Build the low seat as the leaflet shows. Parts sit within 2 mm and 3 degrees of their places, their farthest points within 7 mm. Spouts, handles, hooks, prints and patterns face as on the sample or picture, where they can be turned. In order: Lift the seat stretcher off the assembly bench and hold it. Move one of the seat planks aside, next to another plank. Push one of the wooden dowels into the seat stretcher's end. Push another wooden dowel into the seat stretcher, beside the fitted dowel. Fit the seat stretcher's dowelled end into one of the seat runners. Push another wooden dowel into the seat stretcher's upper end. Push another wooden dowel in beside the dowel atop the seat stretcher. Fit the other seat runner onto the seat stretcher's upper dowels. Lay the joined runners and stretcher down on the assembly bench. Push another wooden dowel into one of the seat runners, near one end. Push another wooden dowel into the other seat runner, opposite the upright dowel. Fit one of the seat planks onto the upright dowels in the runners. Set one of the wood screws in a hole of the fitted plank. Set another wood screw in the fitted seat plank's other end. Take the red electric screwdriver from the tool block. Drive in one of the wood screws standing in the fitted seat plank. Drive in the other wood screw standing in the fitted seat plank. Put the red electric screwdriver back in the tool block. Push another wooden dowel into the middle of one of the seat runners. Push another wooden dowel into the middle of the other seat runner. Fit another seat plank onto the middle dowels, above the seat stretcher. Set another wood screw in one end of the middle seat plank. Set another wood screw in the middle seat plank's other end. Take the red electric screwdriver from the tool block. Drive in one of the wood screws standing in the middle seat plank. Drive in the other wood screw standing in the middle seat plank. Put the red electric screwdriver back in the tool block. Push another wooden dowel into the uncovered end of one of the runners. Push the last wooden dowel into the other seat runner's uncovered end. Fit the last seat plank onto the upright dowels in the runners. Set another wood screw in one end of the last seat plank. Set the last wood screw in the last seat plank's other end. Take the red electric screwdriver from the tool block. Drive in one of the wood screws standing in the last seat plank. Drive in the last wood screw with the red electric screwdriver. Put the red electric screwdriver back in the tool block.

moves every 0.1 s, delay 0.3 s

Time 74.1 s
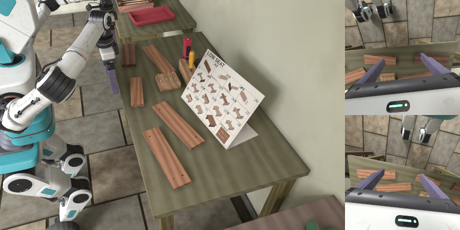C545 R439675474500600500466500594128e419621403 L419693585500600500465500594128e346640597

hold
R500497500 L500497500
R500491500e500491500 L500491500e500491500
R500482500e500482500 L500482500e500482500
R500477500e500478500 L500477500e500478500
R500476500e500478501 L500476500e500478499
R500477500e500479500 L500477500e500479499
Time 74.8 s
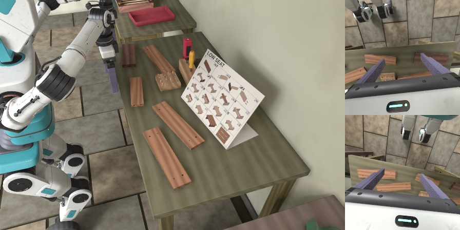C545 R439671474500600500465500594128e419619403 L419690585500600500465500594128e346638597

R500482500e500480499 L500482500e500481500
R500490500e501485499 L500490500e499486501
L500498500
R500501500
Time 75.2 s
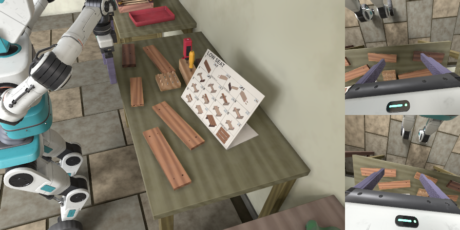C545 R439661474500600500465500594128e418610403 L419680585500600500466500594128e346629597

hold
hold
R500499500500501500462 L500499500500499500462
R500501497500504501500 L499499501500496500500
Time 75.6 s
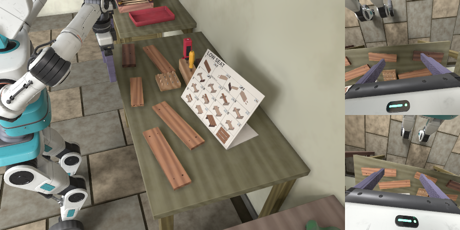C545 R439660474500600500466500594128e419606403 L419679585500600500465500594128e346625598

R500502495501508501500 L497499501499492500500
R499503492501513502500 L494498501498487501500
R499504489501517503500 L493497502498483501500
R500505488502518503500 L494497503498481501500
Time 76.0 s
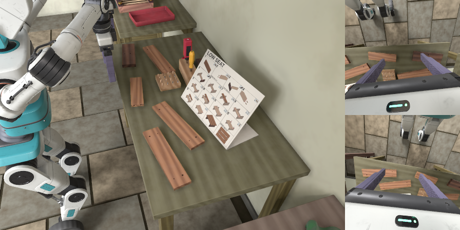C545 R439660473499600500468500595122e419606402 L419678586500600500463500593128e346625597

R500505488502519503500 L493497503498481501500
R499504488501519504500e495501486 L493497503498482501500
R499504489501518504500e494500486 L493497503498482501500
R500505489501518503500 L493497503498481501500
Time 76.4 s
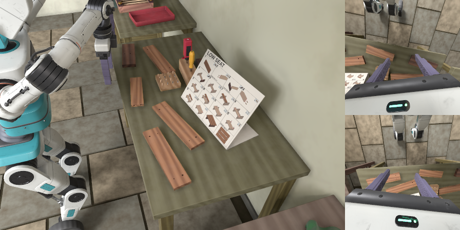C545 R438662469496600503491497600090e418608397 L417677586500600497442502581090e344625598

R500505488501519503500 L493497503498481501500
R500505489502519503500 L494497502498482501500
R500504489502518503500 L494496502498482501500e493497501
R500505488501518503500 L494496503497481501500e492497501
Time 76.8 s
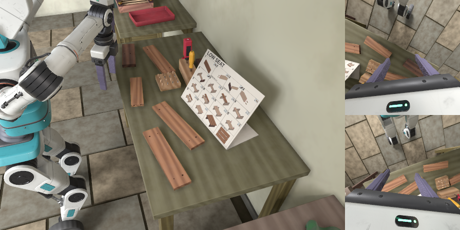C545 R438664463492599507524495597090e416608391 L413676588500600493419504558090e341625600

R500505489501519503500 L493497503497481501500
R500504489501519503500 L493498503498482501500
R500504489502518503500e492504485 L494497503498482502500
R500505488502518503500 L494497503498481501500
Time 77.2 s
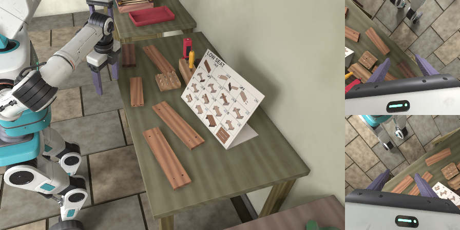C545 R438666458490599512551495586090e414611383 L410674589501599489406504533090e338625600

R500505489501519504500 L494497503498481501500
R500504489501518504500e497513485 L494497503498482501500
R501504489501518503500e497515484 L494497503498482501500
R501505488501519503500 L494497502498482501500
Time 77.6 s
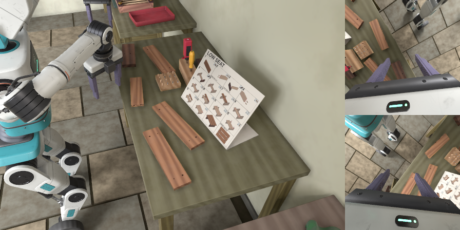C545 R438669453490598518573496568090e411613376 L408673590502599487400503504090e334625601

R500504489501518503500 L494497503498482501500
R500503492501513502500e498513488 L495498503498486501500
R501502495501508501500e501511493 L497499501499492501500
Re501505497 L499500500500497500500
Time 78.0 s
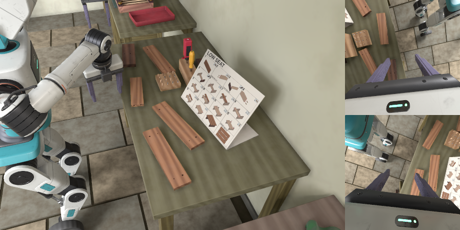C545 R438670448490597523590499544090e409619370 L405672592505599484403501477090e330626602

L500500500500499500500
R500501500
R500501500
hold
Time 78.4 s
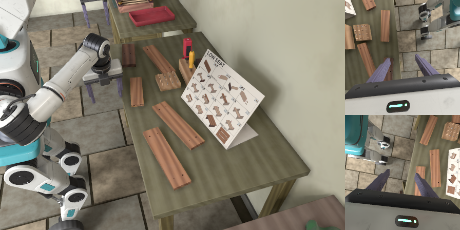C545 R439671446491597525594500535090e408623366 L404671592506598484406500466090e328627603

hold
hold
L506507495501501500496
L513516489502502500500
L519526482502503501500e516498496
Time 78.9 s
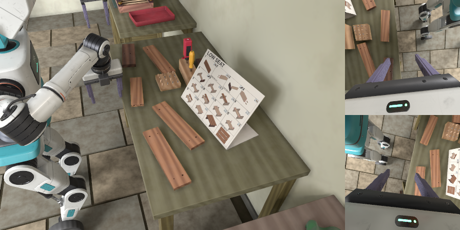C545 R439671446491597525594500535090e408623366 L404671592506598484406500466090e328627603

L524533477502503501500e522498495
L527536475503503500500e526500494
L528536475503504500500e528501493
L527536475502504500500
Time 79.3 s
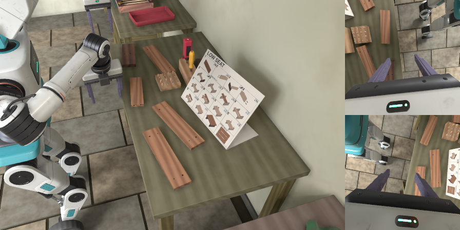C545 R438671447491597524594500535090e408623366 L410680586504599486405500469086e332626602

L527535476502504500500
L527535476503503500500
L527535475503503500500
L528536475503504500500
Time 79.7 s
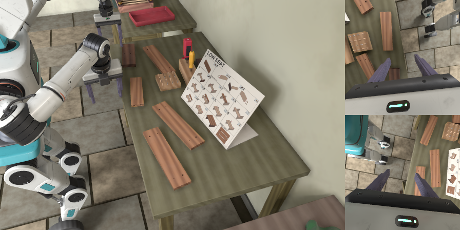C545 R439671447492597524594499535090e408623366 L421694576503599490404500474086e345627599

L528536475502504500500e534510480
L527535475502504499500
L527535476503504500500
L527535476503504500500
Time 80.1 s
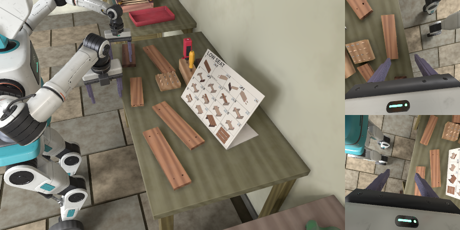C545 R439671447491597524594499535090e408623366 L434712564501600494402500480086e361631592

L526534476503503500500
L520525482502502499500
L512515489501502499500
L506507496
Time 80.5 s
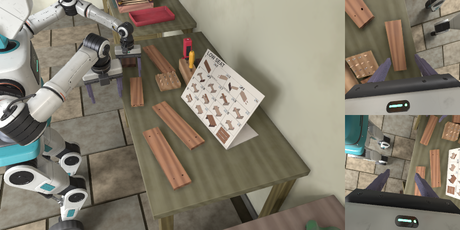C545 R439671446491597524594499535090e408623366 L446728553499600498401499486086e377638581

L502502499
hold
hold
hold
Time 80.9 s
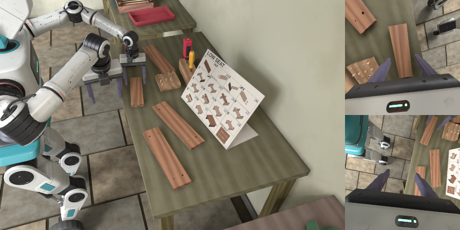C545 R439671447491597524594499535090e408623366 L451734549500600500401500488086e384643574

L500508500
L500517500
L500525500
L501527501
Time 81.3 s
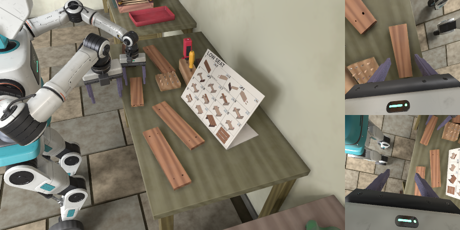C545 R439671446491597525594499535090e408623366 L451734549500600500401500488086e383643574

L500526500
L500522500
L500512501
hold
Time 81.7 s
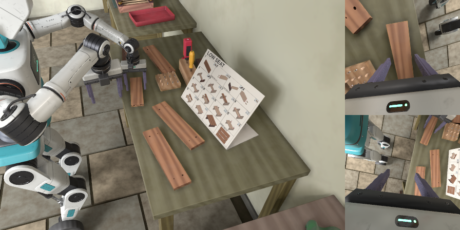C545 R439671446491597525594500535090e408623366 L451743549500600500401500488086e385649573

L500500500
L500500500500500500468
hold
hold
hold
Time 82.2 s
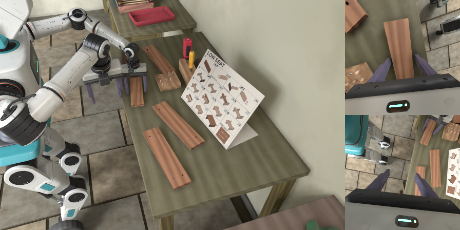C545 R438671446491597525594499535090e408623366 L451749549500600500401500488086e385652572

hold
hold
hold
hold
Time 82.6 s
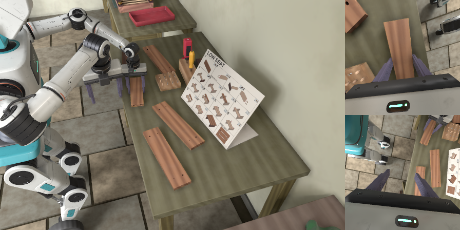C545 R439671447491597525594500535090e408623366 L451749549500600500401500488068e385652572

R503508506499501500507 L501491499
R507517513498501500500 L499481500
R511526521496500499500 L491472504500498500500e490475510
R514533527496500498500 L481467508500497500500e484470517
R514536530496500498500 L471467512500495500500e476473525
R515536529496501498500 L463470515500494501500e470475528
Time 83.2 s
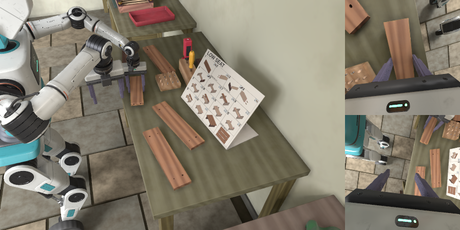C545 R440675449491597523594500534091e410622368 L451745549500600500401500488068e385650573

R515536529495501498500 L460472516500494501500e466476527
R516536530496501498500 L460472516500494501500e464479525
R516536530496500497500 L460472516500494501500e462481523
R516536529496500497500 L460472516500494501500e460483521
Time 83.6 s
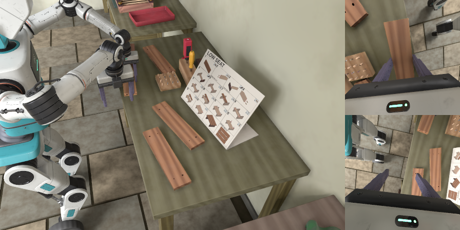C545 R446690461493599516594501534097e420620382 L439732554501600500402501481068e375638583

R516536530496501497500 L460472516500494501500e459487519
R516536530496501498500 L462473515500495501500e459496519
R516536530496501498500 L471479511500496501500e469504515
R515534528496501498500 L482487508500497501500
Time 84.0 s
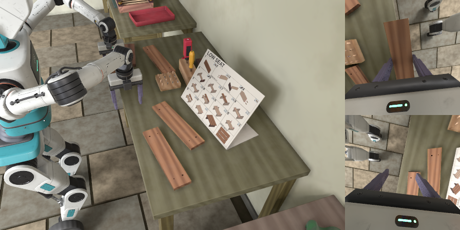C545 R453706474496600508594501534097e428621401 L421720561501600500404501472068e358629594

R512526521497500498500 L492494504
R508516513499500498500
R504507506
R501501502500500499500 L500499500
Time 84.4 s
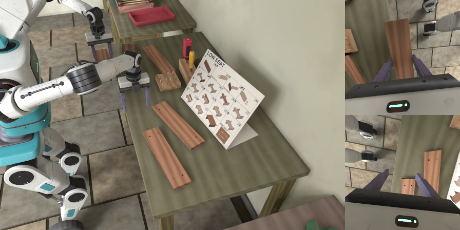C545 R459720486498600502595501532097e434629421 L409711565501600500406501466068e343629600

hold
hold
hold
B500500505
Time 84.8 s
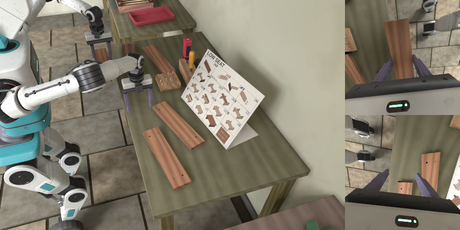C545 R461726491500600500595500532097e435632426 L408711566500600500406500466068e343629600

B500500513
B500500522
B500500531
L499500500 B500500540
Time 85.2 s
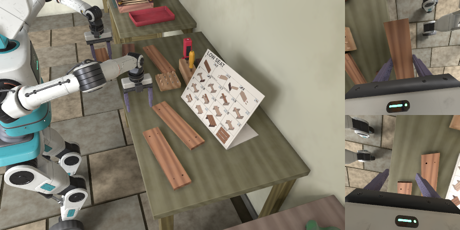C545 R461726491500600500594500533097e435632426 L408711566500600500406500465068e342629600

R500500501 B500500549
L499499501 B500500556
R499500501 B500500562
L500499500500499500500 B500500567
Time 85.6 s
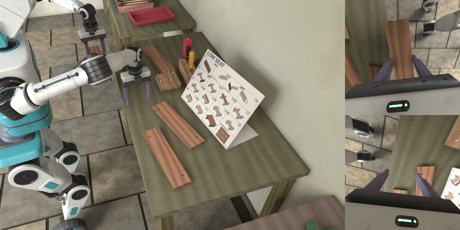C545 R458726506500600500590500543097e438632436 L396711575500600500411500455068e330629601

B500500571
B500500575
L499499500 B500500578
B500500580
